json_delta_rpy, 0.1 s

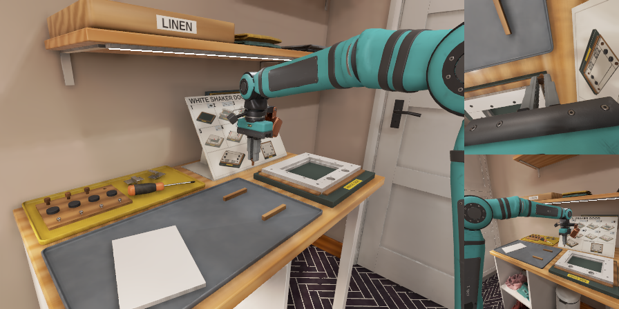R 710 202 86, 0 0 -100, 83 55 0, 11. Base. Camera -92 430 352, 94 -18 -30, -19 -98 1

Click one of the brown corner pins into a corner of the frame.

{"arm": {"position": {"x": 0.8, "y": -12.1, "z": -2.8}, "grip": 0.00}}
